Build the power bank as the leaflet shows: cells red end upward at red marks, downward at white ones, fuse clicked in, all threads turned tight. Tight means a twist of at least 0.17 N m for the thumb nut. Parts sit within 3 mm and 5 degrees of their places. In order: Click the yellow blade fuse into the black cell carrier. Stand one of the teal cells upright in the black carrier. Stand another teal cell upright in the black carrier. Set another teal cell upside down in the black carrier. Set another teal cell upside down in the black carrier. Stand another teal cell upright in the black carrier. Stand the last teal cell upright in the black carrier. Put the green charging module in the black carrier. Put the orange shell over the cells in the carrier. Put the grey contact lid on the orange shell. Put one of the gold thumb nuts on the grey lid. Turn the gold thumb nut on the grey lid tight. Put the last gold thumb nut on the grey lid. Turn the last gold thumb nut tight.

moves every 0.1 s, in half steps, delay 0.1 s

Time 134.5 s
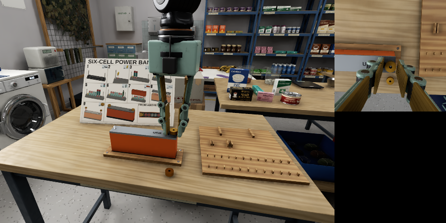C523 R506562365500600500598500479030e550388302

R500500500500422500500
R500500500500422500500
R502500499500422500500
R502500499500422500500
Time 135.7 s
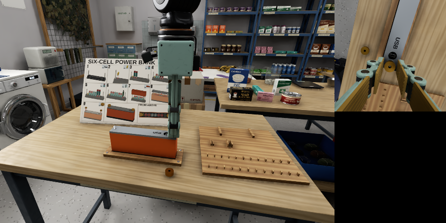C523 R506562365500600500496500600030e550388301

R500500500500422500500
R500500500500422500500
R500500500500422500500
R500500500500422500500
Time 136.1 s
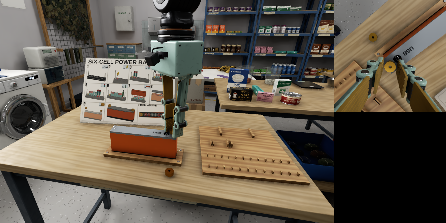C523 R506562365500600500439500580030e550388301

R500500500500422500500
R500500500500428500500
R500500500500456500500
hold
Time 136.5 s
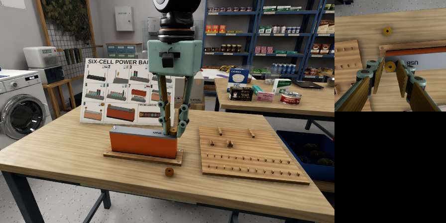C523 R506562365500600500406500535030e550388301

hold
hold
R500500500500500500485
hold
hold
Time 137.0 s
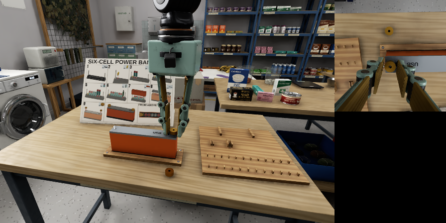C523 R506562365500600500406500533026e550388301

hold
hold
hold
R500500500500518500500
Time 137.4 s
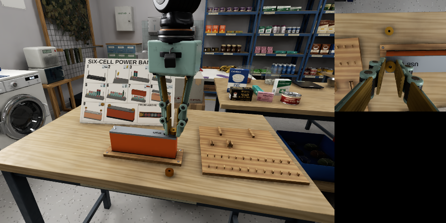C523 R506562365500600500406500533022e550388301

R500500500500550500500
R500500500500572500500
R500500500500578500500
R500500500500578500500
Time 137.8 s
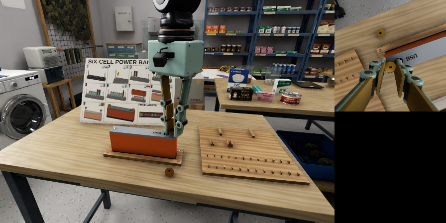C523 R506562365500600500432500574022e550388301

R500500500500578500500
R500500500500580500500
R500500500500578500500
R500500500500578500500
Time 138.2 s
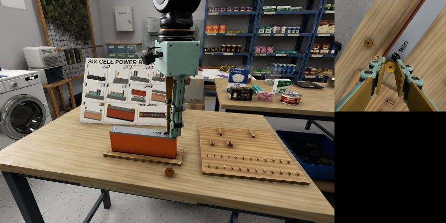C523 R506562365500600500479500598022e550388301

R500500500500578500500
R500500500500578500500
R500500500500578500500
R500500500500578500500
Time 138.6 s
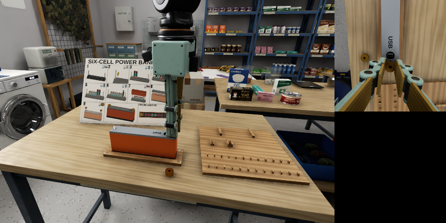C523 R506562365500600500539500592022e550388302

R500500500500578500500
R500500500500580500500
R500500500500580500500
R500500500500578500500
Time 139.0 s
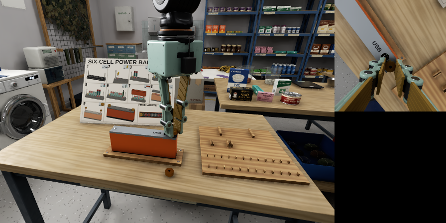C523 R506562365500600500585500553022e550388302

R500500500500578500500
R500500500500578500500
R500500500500578500500
R500500500500578500500
